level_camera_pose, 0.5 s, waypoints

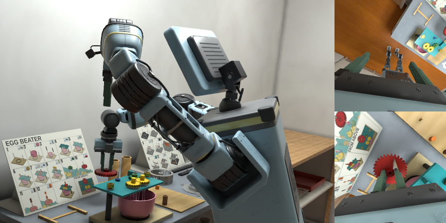R -201 571 1920, 0 100 0, 98 0 21, 22. L -140 213 1436, 0 100 0, 26 0 97, 110. Base. Camera 1544, 1 16 99, 100 -9 0
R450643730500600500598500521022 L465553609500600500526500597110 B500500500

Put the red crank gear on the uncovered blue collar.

R455630720500600500563500578000
